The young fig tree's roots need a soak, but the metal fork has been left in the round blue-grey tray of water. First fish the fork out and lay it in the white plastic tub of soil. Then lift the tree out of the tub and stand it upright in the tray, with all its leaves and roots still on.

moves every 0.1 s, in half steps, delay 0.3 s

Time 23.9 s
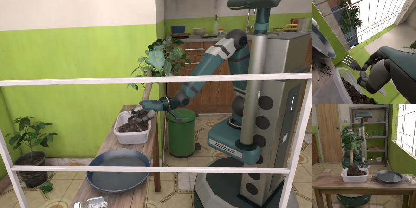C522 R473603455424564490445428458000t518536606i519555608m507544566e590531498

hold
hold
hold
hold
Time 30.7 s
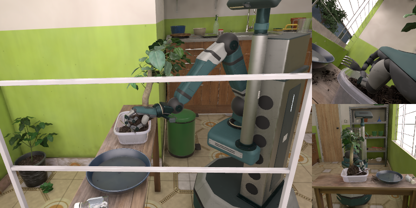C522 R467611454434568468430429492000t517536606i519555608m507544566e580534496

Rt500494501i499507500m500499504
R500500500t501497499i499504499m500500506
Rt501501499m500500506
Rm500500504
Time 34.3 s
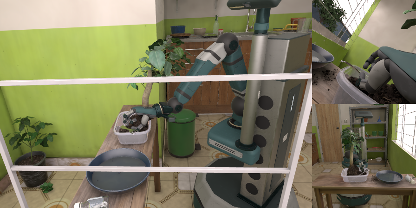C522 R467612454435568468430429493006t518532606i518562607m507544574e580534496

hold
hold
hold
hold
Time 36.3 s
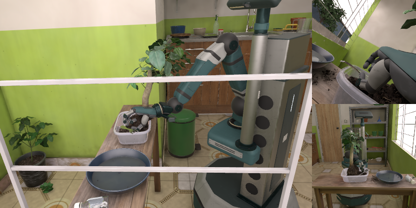C522 R467612454435568468430429493006t518532606i518562607m507544574e580534496

hold
hold
hold
hold
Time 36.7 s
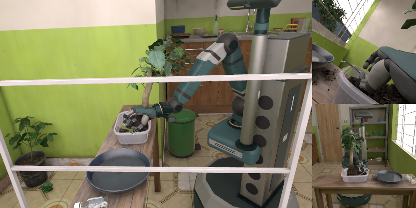C522 R467612454435568468430429493006t518532606i518562607m507544574e580534496

hold
hold
hold
hold
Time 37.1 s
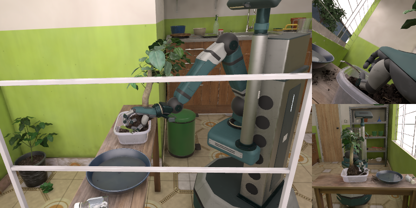C522 R467612454435568468430429493006t518532606i518562607m507544574e580534496

hold
hold
hold
hold
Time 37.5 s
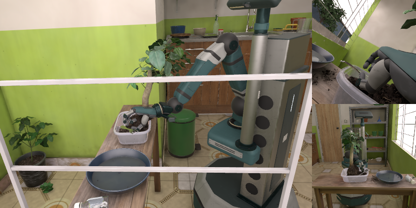C522 R467612454435568468430429493006t518532606i518562607m507544574e580534496

hold
hold
hold
hold
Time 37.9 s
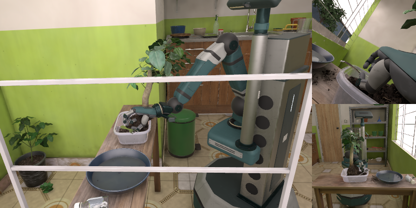C522 R467612454435568468430429493006t518532606i518562607m507544574e580534496

hold
hold
hold
hold
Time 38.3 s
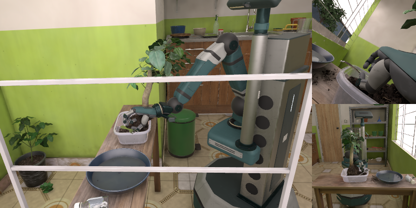C522 R467612454435568468430429493006t518532606i518562607m507544574e580534496

hold
hold
hold
hold
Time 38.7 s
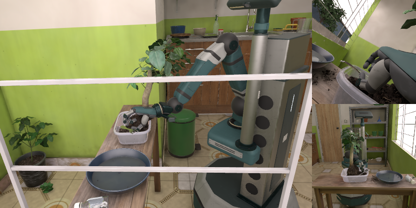C522 R467612454435568468430429493006t518532606i518562607m507544574e580534496

hold
hold
hold
hold
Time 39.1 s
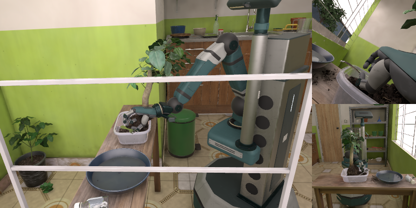C522 R467612454435568468430429493006t518532606i518562607m507544574e580534496

hold
hold
hold
hold
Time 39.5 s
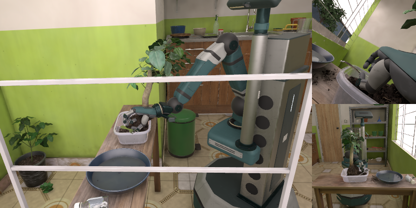C522 R467612454435568468430429493006t518532606i518562607m507544574e580534496

hold
hold
hold
hold
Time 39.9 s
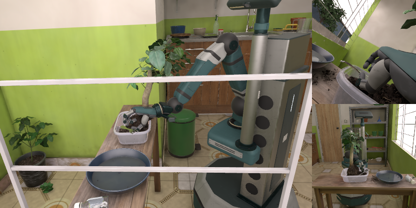C522 R467612454435568468430429493006t518532606i518562607m507544574e580534496

hold
hold
hold
hold
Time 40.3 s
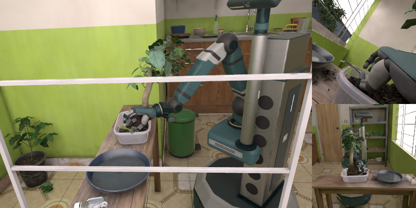C522 R467612454435568468430429493006t518532606i518562607m507544574e580534496

hold
hold
hold
hold
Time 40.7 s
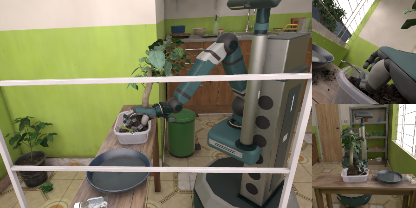C522 R467612454435568468430429493006t518532606i518562607m507544574e580534496

hold
hold
hold
hold
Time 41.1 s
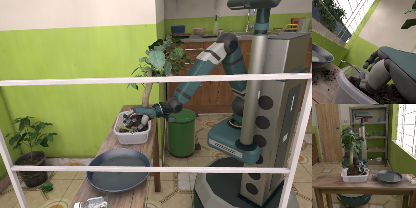C522 R467612454435568468430429493006t518532606i518562607m507544574e580534496

hold
hold
hold
hold
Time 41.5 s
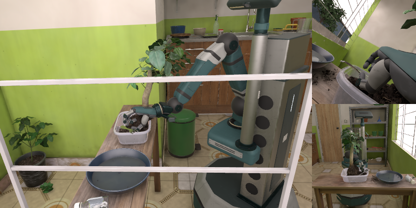C522 R467612454435568468430429493006t518532606i518562607m507544574e580534496

hold
hold
hold
R506488497509498509500
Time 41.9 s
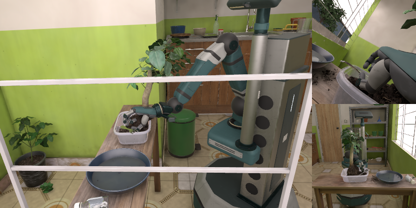C522 R467612454435568468430429493006t518532606i518562607m507544574e580534496

R511476493518494519500t499494500i499506500
R515468489524494524500t498484503i497518502
R515470485526494526500t497482509i497520509
R516476475530492523500t497486508
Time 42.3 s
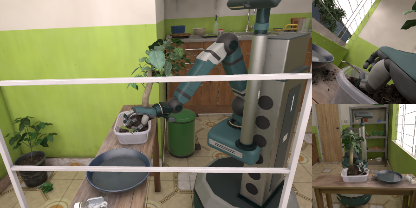C522 R467611454433568469431428491006t518532606i518562607m507544574e580534496

R517484464532490519500t498491505i500507505
R516490458532490517500i500502501
R516494454531490515500
R516494452531488515500t501499500
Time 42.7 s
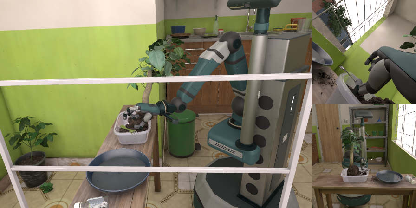C522 R469605451423560478445421473034t515514614i515582615m507544574e583533496

R518494452532488517500t501500500
R518494450532488517500
R518496450532490517500
R518496452532490519500
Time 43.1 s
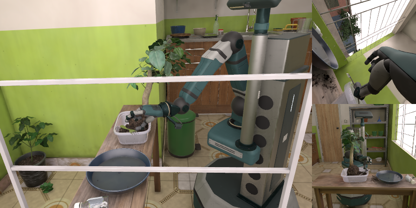C522 R472603443418555486457424451040t514509615i515584616m507544574e584533494

R518496452532490519500
R516496454530490519500
R516496456528490520500
R513496465521492516500
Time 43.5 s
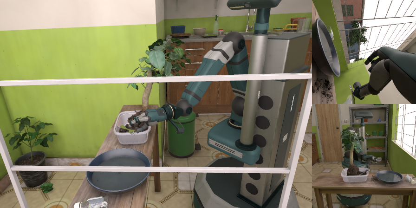C522 R475601433412547492471434431040t515510615i515584616m507544574e585533491

R510498475515494511500
R507500485
hold
R502498498500500500500
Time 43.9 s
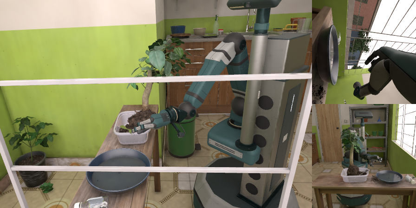C522 R478600425407536495484446417040t515510615i515584616m507544574e585534489

hold
R500500500
hold
Rt500499501i500502502m500500502
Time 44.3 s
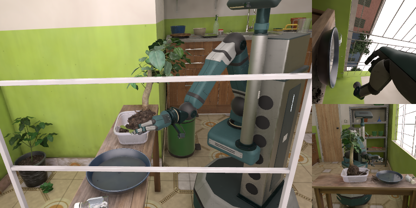C522 R479600423406534494486449415040t515510615i515584616m507544574e585534488

Rt501494505i502508506m499502516
Rt499487508i504515508m498517538
Rt499482506i507516505m499549546
Rt497486502i506511501m501557531
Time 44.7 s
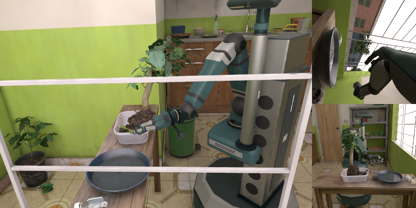C522 R479600423406534494486449415040t515509616i515585617m507544575e585534488

Rt502493500i505505500m502539511
Rt501497500m501520501
Rt501498500
Rm500505500
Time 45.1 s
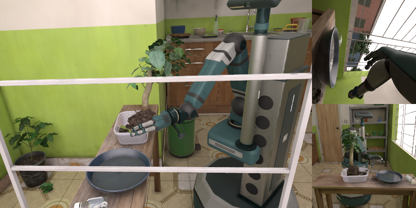C522 R479600423406534494486449415089t514491624i522604624m505586625e585534488

hold
hold
hold
hold
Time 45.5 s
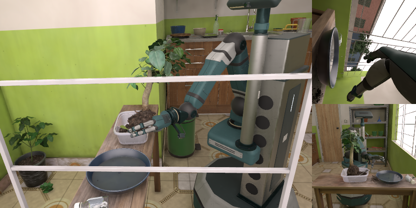C522 R479600423406534494486449415096t515488623i524606624m506606626e585534488

hold
hold
hold
hold
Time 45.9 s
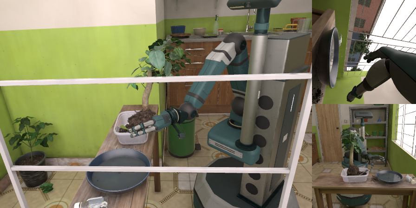C522 R479600423406534494486449415096t515488623i524606624m506606626e585534488

hold
hold
hold
hold
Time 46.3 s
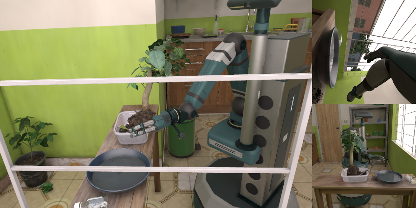C522 R479600423406534494486449415096t515488623i524606624m506606626e585534488

hold
hold
hold
hold
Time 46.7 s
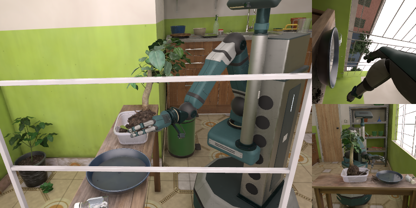C522 R479600423406534494486449415096t515488623i524606624m506606626e585534488

hold
hold
hold
hold
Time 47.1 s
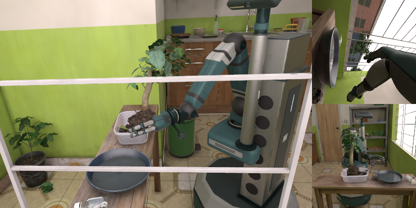C522 R479600423406534494486449415096t515488623i524606624m506606626e585534488

hold
hold
hold
hold
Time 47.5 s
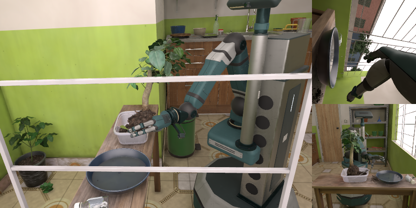C522 R479600423406534494486449415096t515488623i524606624m506606626e585534488

hold
hold
hold
hold
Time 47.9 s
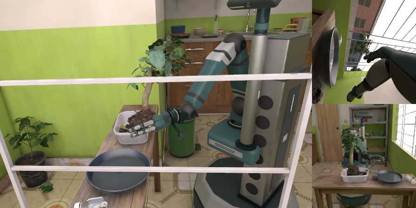C522 R479600423406534494486449415096t515488623i524606624m506606626e585534488

hold
hold
hold
hold
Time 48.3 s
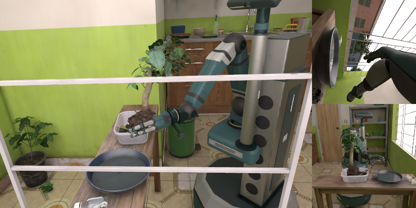C522 R479600423406534494486449415096t515488623i524606624m506606626e585534488

hold
hold
hold
hold
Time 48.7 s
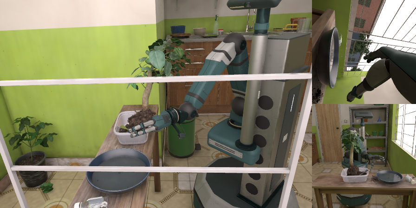C522 R479600423406534494486449415096t515488623i524606624m506606626e585534488

hold
hold
hold
hold
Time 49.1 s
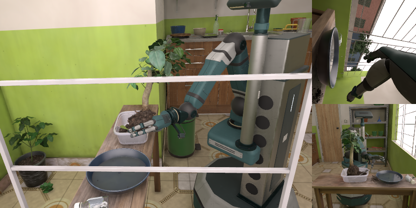C522 R479600423406534494486449415096t515488623i524606624m506606626e585534488

hold
hold
hold
hold
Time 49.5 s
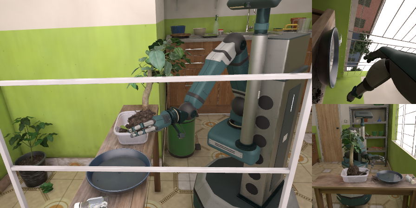C522 R479600423406534494486449415096t515488623i524606624m506606626e585534488

hold
hold
hold
hold
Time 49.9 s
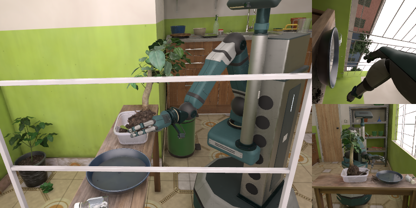C522 R479600423406534494486449415096t515488623i524606624m506606626e585534488

hold
hold
hold
hold
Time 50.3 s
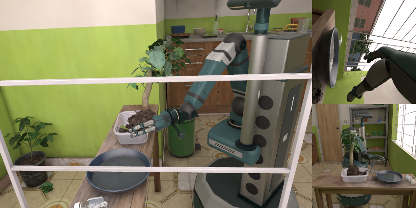C522 R479600423406534494486449415096t515488623i524606624m506606626e585534488

R500510498514500503500
R499520494527498508500
R499524490533498509500
R497526490535496509500
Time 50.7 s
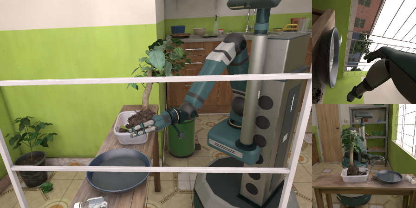C522 R479600423406534494486449415096t515488623i524606624m506606626e585534488

R497526492535496511500
R499526492535496511500
R499526492535494509500
R497526494533494509500
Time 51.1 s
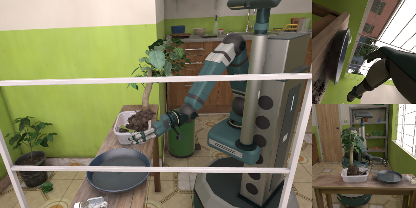C522 R478605422404529500490468406096t515488623i524606624m506606626e583535487

R494522499527496508500
R490512505518498504500
R487506511510502501500
R487502513
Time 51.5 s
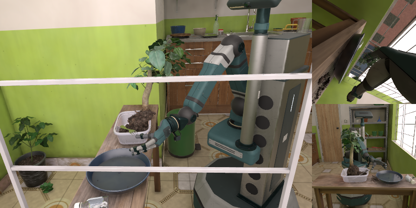C522 R478610420402522503495493400096t515488623i524606624m506606626e581536485

R487500513500504500500
R485498513
R485500513500504500500
R485500515
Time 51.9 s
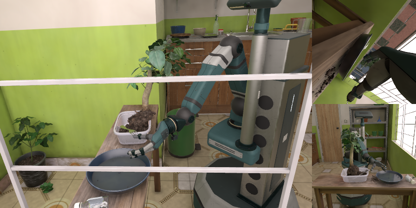C522 R475612422402520505495502400096t515488623i524606624m506606626e580536485

R485498515500504500500
R487496513
R489494511500502500500
R489492513500502500500
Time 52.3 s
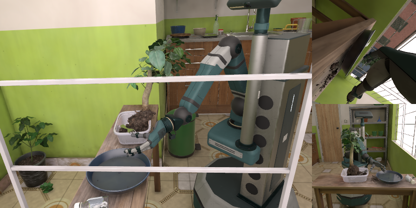C522 R472612425402520508493502400096t515488623i524606624m506606626e579537485

R487492513500504500500
R487494515
R489498515500504500500
R489500515
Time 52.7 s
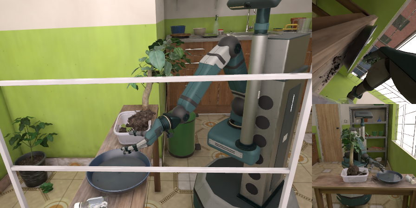C522 R470611428402520510490502400096t515488623i524606624m506606626e578537486

R489500513500504500500
R491500513
R495500508
hold
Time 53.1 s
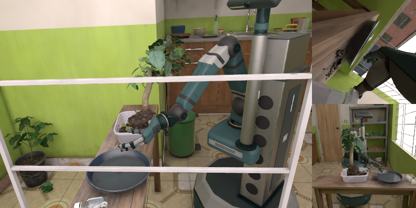C522 R467610431403520512488502401096t515488623i524606624m506606626e578537486

hold
hold
hold
hold
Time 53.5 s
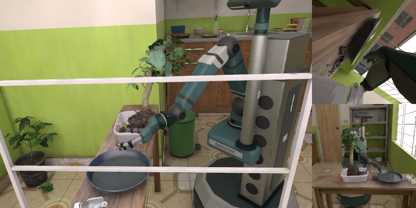C522 R466610432403520513487502401096t515488623i524606624m506606626e577537487

hold
hold
hold
hold
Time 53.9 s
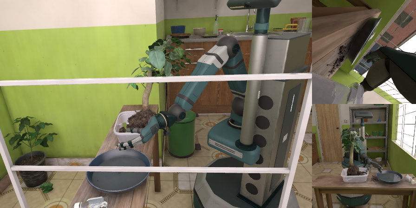C522 R466610432403520513487502401096t515488623i524606624m506606626e577537487

hold
hold
hold
hold
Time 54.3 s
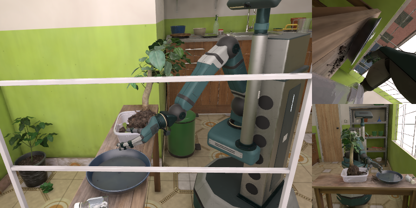C522 R466610432403520513487502401096t515488623i524606624m506606626e577537487

hold
hold
hold
hold
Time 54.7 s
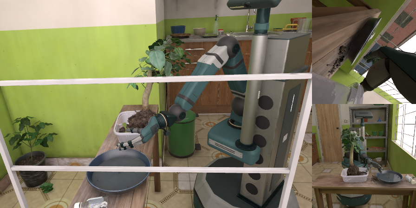C522 R466610432403520513487502401096t515488623i524606624m506606626e577537487

hold
hold
hold
hold
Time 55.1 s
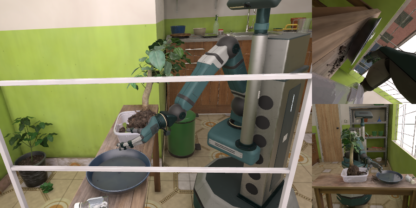C522 R466610432403520513487502401096t515488623i524606624m506606626e577537487

hold
hold
hold
hold
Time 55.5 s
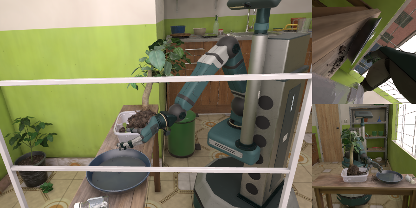C522 R466610432403520513487502401096t515488623i524606624m506606626e577537487

hold
hold
hold
hold
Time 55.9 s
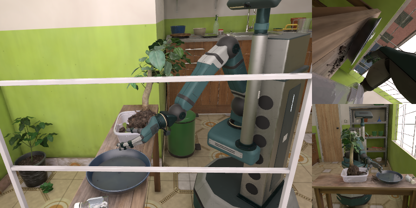C522 R466610432403520513487502401096t515488623i524606624m506606626e577537487

hold
hold
hold
hold
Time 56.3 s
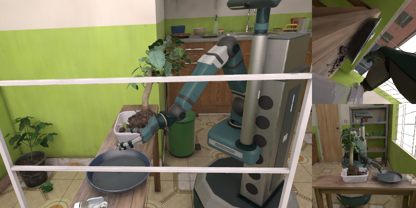C522 R466610432403520513487502401096t515488623i524606624m506606626e577537487

hold
hold
hold
hold
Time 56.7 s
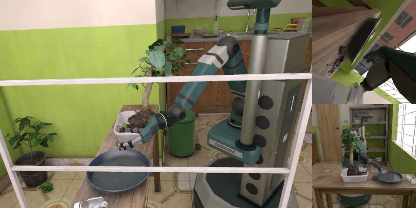C522 R466610432403520513487502401096t515488623i524606624m506606626e577537487

hold
hold
hold
hold
